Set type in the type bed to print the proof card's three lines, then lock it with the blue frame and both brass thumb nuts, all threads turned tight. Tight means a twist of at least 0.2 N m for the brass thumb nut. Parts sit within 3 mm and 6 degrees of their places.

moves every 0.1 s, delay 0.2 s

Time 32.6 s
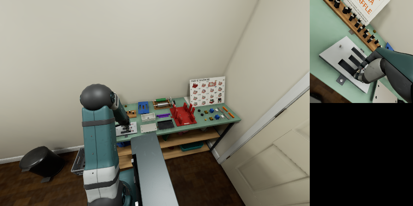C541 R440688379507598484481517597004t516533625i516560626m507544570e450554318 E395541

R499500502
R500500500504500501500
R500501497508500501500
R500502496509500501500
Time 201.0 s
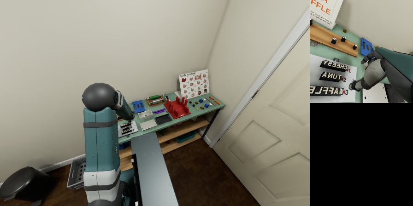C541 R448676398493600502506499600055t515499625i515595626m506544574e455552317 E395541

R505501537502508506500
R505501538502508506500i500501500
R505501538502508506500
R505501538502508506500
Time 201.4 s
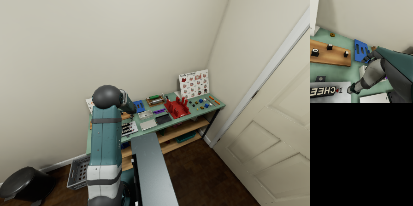C541 R449677415485599505519498598058t515497625i515597625m506544574e456560325 E395541

R504501538502508505500
R504501538502507505500
R505501538502507505500
R505502537502508506500
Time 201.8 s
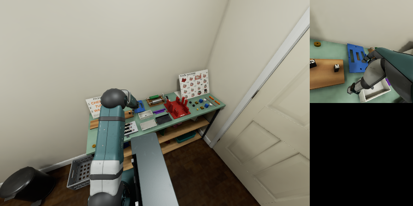C541 R451677432477597509530498595059t515497625i515597626m506544574e457569333 E395541

R505502537503508506500
R505501538503507505500
R504502537502507505500
R504508531502506505500
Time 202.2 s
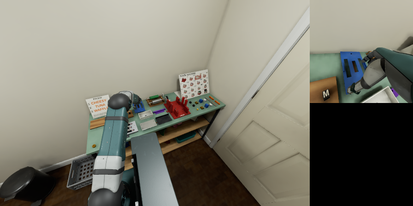C541 R452678449470594515541499591059t515497625i515597626m506544574e458581340 E395541

R503514523502505504500
R502515513
R501513504
R501507500
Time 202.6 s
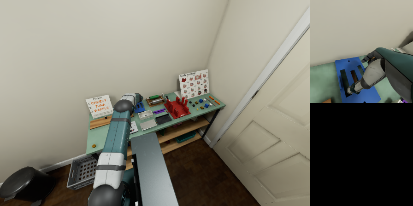C541 R453683459466592518547500588059t515497625i515597626m506544574e459594345 E395541

hold
hold
hold
R499506500500499499500
R499511500500498499500
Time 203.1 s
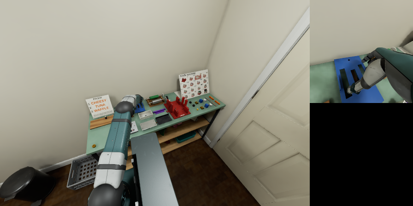C541 R454685459466592519547500588059t515497625i515597626m506544574e459595345 E395541

R499511500499499499500
R500509500
R500508500
R500506500
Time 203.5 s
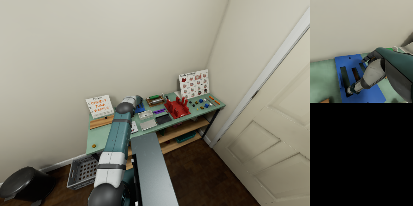C541 R453689459467593517546500589059t515497625i515597626m506544574e459599346 E395541

R500505500
R500504500
hold
R500501500
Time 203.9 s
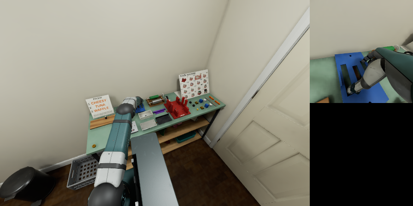C541 R453692459467593517546500589059t515497625i515597626m506544574e459600347 E395541

hold
hold
R500500500499497498500
R499500500498494495500
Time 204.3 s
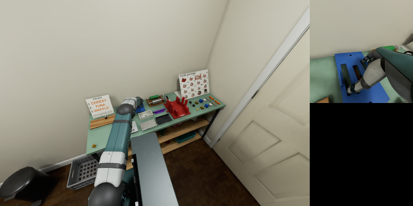C541 R453692460467593517546500589059t515497625i515597626m506544574e459601347 E395541

R499499500498493494500
R499499500498492493500
R499500499497490492500
R499500498497490492500
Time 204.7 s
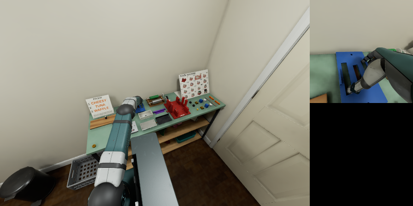C541 R453692459474596511536499593058t516497625i515597626m506544574e459602347 E395541

R498500497498490493500
R498500497498490493500i500499500
R498500498498490493500
R498500498498490493500
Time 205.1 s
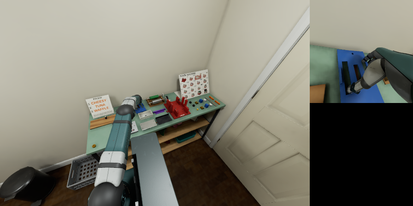C541 R453692458484599505522499598058t516497625i515597626m506544574e458603347 E395541

R498500498499490493500
R498501498499490493500t499499499
R497501498499490492500
R497501498500489492500
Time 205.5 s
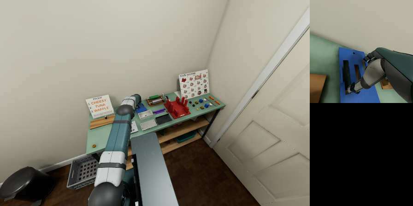C541 R453692457495600501507499600058t516497625i515597625m506544574e457603347 E395541

R496501498500490493500t498498500
R496501499500490493500t498498500
R497501499500491493500
R497501499500492494500
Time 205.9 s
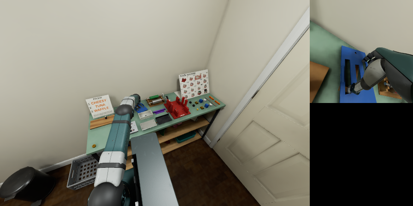C541 R452692457506600502491498600058t515497624i514597625m506544574e456602347 E395541

R497501499500493495500
R498501499500495496500
Ri502499500
hold
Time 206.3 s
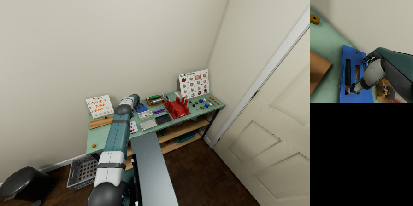C541 R452692457513599504481499598059t515497624i514597625m506544574e456602347 E395541

hold
Rt499498500
hold
R499498499
R500496499499501501500t500500499i501497501
R503496500499505503500t501504501i500494501m500500499
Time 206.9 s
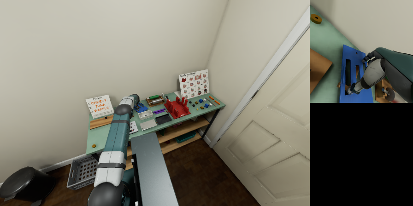C541 R452692456514599504480499598060t514495625i516597625m506544574e456601347 E395541

R506497501499509506500t501507501i499492501m500500497
R506499501498511508500t501501500i499501500m500500501
R505500500498511507500t500503500i499499500m500500501
R503502500499507505500t500499499i500504499
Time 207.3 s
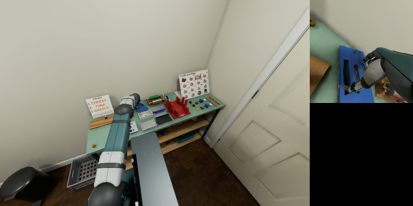C541 R453691456506600501492500600052t515500625i515591626m506544573e457602347 E395541

R502503500t500501500i500498500
R501504500t500499500i500503500
R500504500t500499500i500502500
R500503500
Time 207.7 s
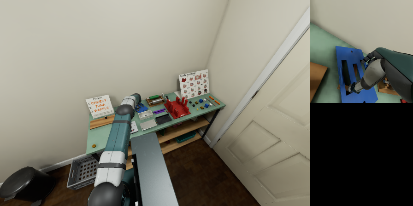C541 R454692456502600499498501600053t515500625i515593626m506544574e457603347 E395541

hold
hold
R499500500500497498500
R498500500500494496500
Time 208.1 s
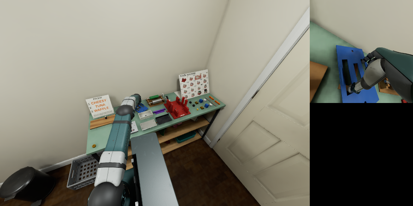C541 R454692456502600499498501600055t515499625i515595626m506544574e457603347 E395541

R498500500501492495500
R497500500501491494500
R496500500501491494500
R496500499501491494500
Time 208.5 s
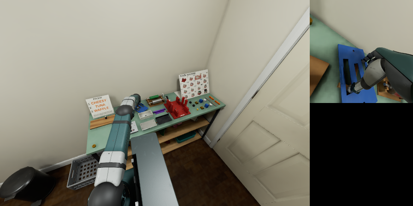C541 R454692456509600501487500599055t515499625i515595626m506544574e457604347 E395541

R497500499502491494500
R497500498502491493500
R497500497502491493500
R497501497502491493500t499500499
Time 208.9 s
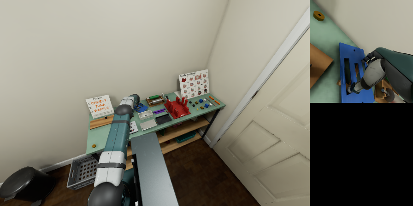C541 R453692456519598505473500596055t515499625i515595626m506544574e456602347 E395541

R498500497502492494500
R498500497502492494500
R498501497502493495500i500499500
R498501498502496497500t500500501
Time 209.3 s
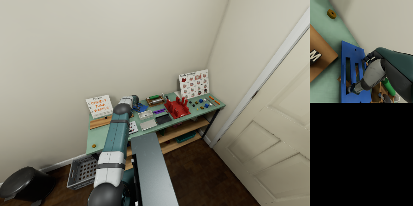C541 R452692455527596511461500592055t515499624i515595626m506544574e455599346 E395541

R499500499501498498500
Rt500501501i501499500
hold
Ri501499500
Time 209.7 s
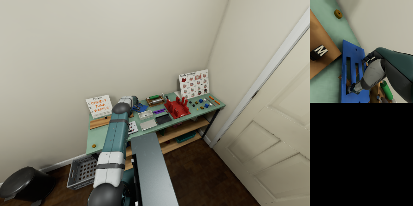C541 R452692455530594514457500590055t515498625i515595625m506544574e454598346 E395541

R499499500
R499491500
R500484500500501501500
R500485500499506505500
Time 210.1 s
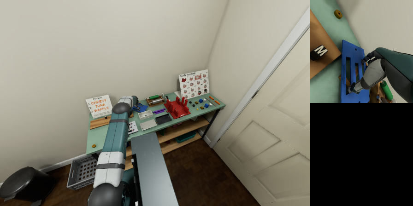C541 R452691455530594514457500590055t515499625i516594625m506544574e454597346 E395541

R501491501499510508500
R501496501500512509500i500501500
R501498501500512510500
R502498501499512510500
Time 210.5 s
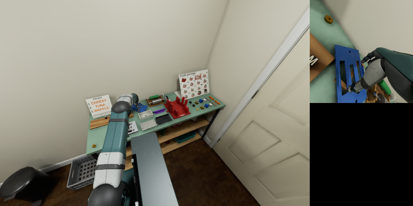C541 R452687455521597510469497595054t515499625i516594625m506544574e455594345 E395541

R502498501499512510500
R502499500500512510500
R502499500500512509500
R501499500499512509500
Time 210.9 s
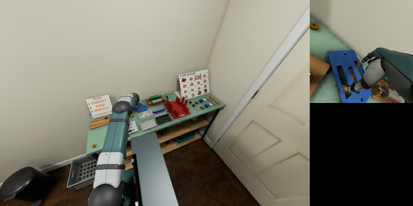C541 R452686455508599507488494599055t515499625i516595625m506544574e456594345 E395541

R501499500499512510500
R501499500500512510500
R502498500500512509500
R502498500500512510500
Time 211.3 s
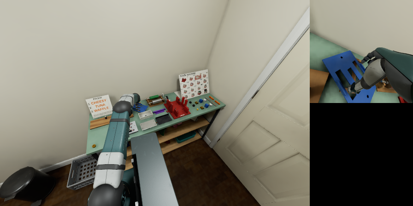C541 R452686455494600506507495600055t515499625i516595625m506544574e457594345 E395541

R501499500500512509500
R501499499499511509500
R501499499499510508500
R501499500500508506500
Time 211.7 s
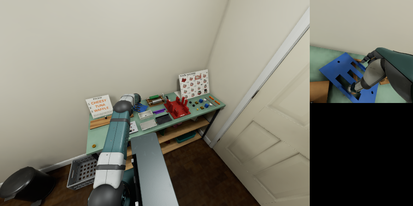C541 R452685455481598507526498597055t515499625i516595625m506544574e458593345 E395541

R501500500500505504500
hold
hold
hold
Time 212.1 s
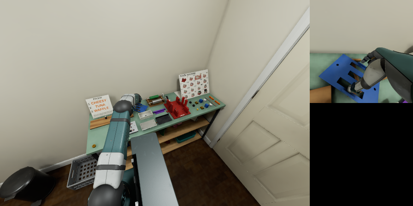C541 R452685455475597509534500594055t515499625i516595625m506544574e458593345 E395541

Rt500495499i500506498m500501505
Rt499485497i502512496m499510522
Rt499476492i504528487m498544540
Rt503471484i505528485m498577530
Rt502480487i504519488m499576510
Rt498488490
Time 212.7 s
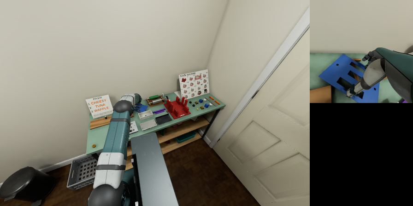C541 R452685455475597509534500594093t514481620i518614618m505566608e458593345 E395541

Rt499494494i501504496m500517493
Rm500505498
Rt501502502i500495505m500496505
R500505500t500512510i500489510m500490510
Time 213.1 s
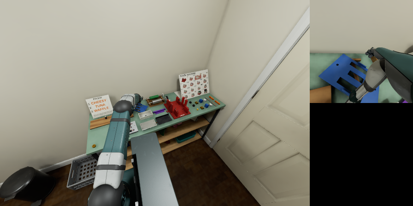C541 R452685455475597509533500594096t515465608i521628608m504629608e458593345 E395541

R500510500t499513509i500489509m500488509
R500512500t500506505i500499500m500499500
R500511500t500503501i500499500m500500499
R500511499t500497498i500498502m500498502
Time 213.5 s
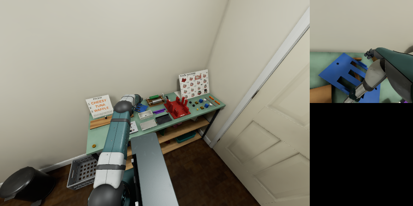C541 R452688455475597509533500594096t515475616i521619616m504619617e458595345 E395541

R500510500t500499498i500496503
R500510500t500501500m500496503
R500509500t500503502
R500505500i500496502
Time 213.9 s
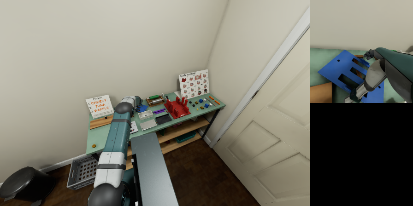C541 R452693455475597509533500594096t515474615i521617617m504618618e458598346 E395541

Rt500500501i500500501
Rt500501500i500499500m500499500
Rt500505502i500497501m500497501
Ri500494503m500496503
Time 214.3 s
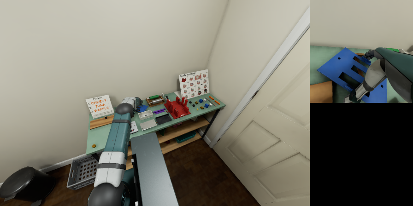C541 R452695455475597509533500594096t515477617i521616619m504617619e458599346 E395541

Rt500504502i500498502
Rt500502502i500498502m500496503
Ri500497502m500495503
Rt500501501i500495503m500495503
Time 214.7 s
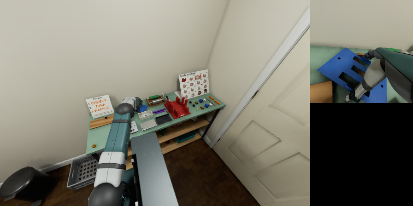C541 R452694455475597509533500594096t515481619i521612621m504613622e458599346 E395541

Rt500505503i500499500m500495503
Rt500501500m500495502
Rm500494501
Rt500507502i500495503m500498500
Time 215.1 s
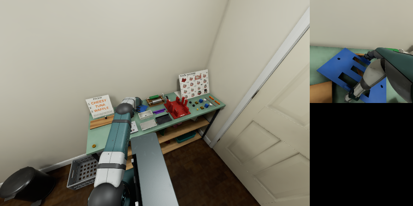C541 R452694455475597509533500594096t515481620i521611621m504608625e458599346 E395541

Rt500512504i500491504m500497501
Rt500516505i500488504m500495501
hold
Rt500516504
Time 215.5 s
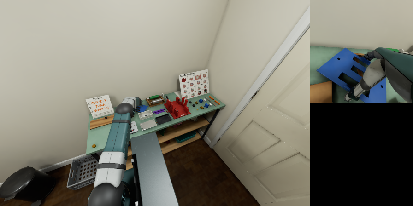C541 R452694455475597509534500594096t515483621i521609622m504606625e458599346 E395541

Ri499490503
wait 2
R500496500
R500492500t499513503m500493501
R501492500
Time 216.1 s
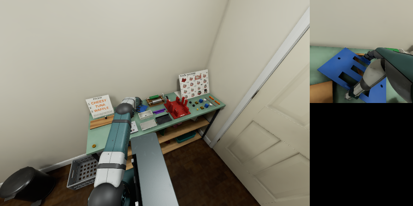C541 R452694455475597508534501594096t516485622i521611622m504608625e458599346 E395541

R501496500
hold
R500499500
hold
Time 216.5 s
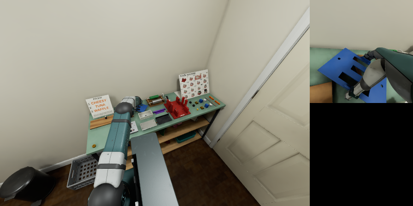C541 R452692455475597509533500594096t516485622i521611622m504608625e458598346 E395541

Rt498512503i500488504m501493501
R500494500
R500485500
R498476496
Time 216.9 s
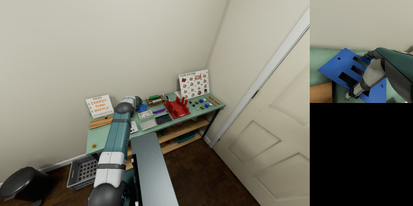C541 R452692455475597509533500594096t515485621i521611622m504608625e458597346 E395541

R495468491500499500500
R489472483500498500500
R482485472500497500500
R477495466500496500500
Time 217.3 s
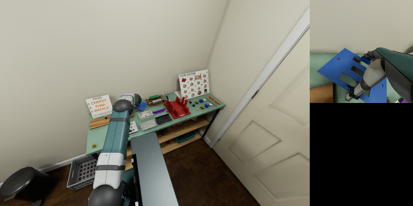C541 R450681452475596509533500595096t514484621i522610622m504607625e457585342 E395541

R476499464500496500500t501513503
R477499464499496500500
R476499464499496500500
R475499464499495500500
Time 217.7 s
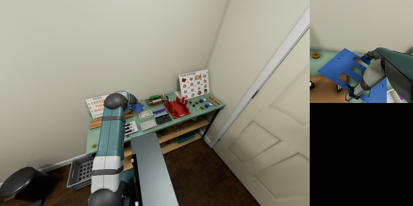C541 R441679438475596508527499596096t514485621i522610622m504607625e453573335 E395541

R474499464500495500500
R472499467500495500500
R468499472499494500500
R464499476499493500500
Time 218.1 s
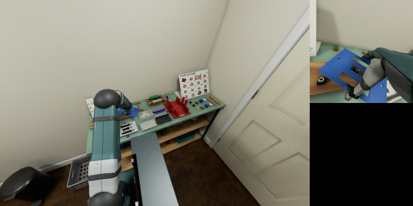C541 R430679422474596506520499598096t515485622i522610622m504608625e448564329 E395541

R462500477499492500500
R461500478500492500500
R461500478500492500500
R461499478500492500500
